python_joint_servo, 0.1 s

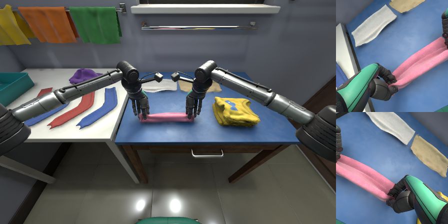R joints 84 32 -73 83 69 -86 50, 567 -100 787, -48 7 -87, 88 0 -48, 4, tips 15 35 125, 21 54 126, 3 54 126, -13 46 121, -28 49 109. L joints 87 34 -79 84 73 -83 51, 563 106 787, -48 -7 -87, -88 -1 48, 4, tips 17 -37 124, 24 -56 126, 5 -56 126, -12 -49 122, -28 -50 109. Torso joints 164. Base. Head 0 33. Camera 188 0 1205, 69 0 -72, 0 -100 0
right.servo_j([1.463, 0.559, -1.278, 1.440, 1.205, -1.495, 0.865])
right.gripper.move(0.004)
right.move_thumb(0.015, 0.035, 0.125)
right.move_index(0.021, 0.054, 0.126)
right.move_middle(0.003, 0.054, 0.126)
right.move_ring(-0.013, 0.046, 0.121)
right.move_little(-0.028, 0.049, 0.109)
left.servo_j([1.525, 0.595, -1.371, 1.466, 1.267, -1.454, 0.895])
left.gripper.move(0.004)
left.move_thumb(0.017, -0.037, 0.124)
left.move_index(0.024, -0.056, 0.126)
left.move_middle(0.005, -0.056, 0.126)
left.move_ring(-0.012, -0.049, 0.122)
left.move_little(-0.028, -0.050, 0.109)
torso.move(0.164)
base.move(0.000, 0.000, 0.000)
head.move(-0.001, 0.577)

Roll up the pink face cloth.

right.servo_j([1.481, 0.480, -1.267, 1.274, 1.288, -1.573, 0.781])
right.gripper.move(0.000)
right.move_thumb(0.020, 0.076, 0.104)
right.move_index(0.019, 0.030, 0.115)
right.move_middle(0.005, 0.042, 0.119)
right.move_ring(-0.013, 0.047, 0.121)
right.move_little(-0.028, 0.050, 0.109)
left.servo_j([1.536, 0.516, -1.359, 1.304, 1.353, -1.534, 0.811])
left.gripper.move(0.000)
left.move_thumb(0.020, -0.075, 0.104)
left.move_index(0.019, -0.035, 0.116)
left.move_middle(0.005, -0.044, 0.120)
left.move_ring(-0.013, -0.050, 0.121)
left.move_little(-0.028, -0.050, 0.110)
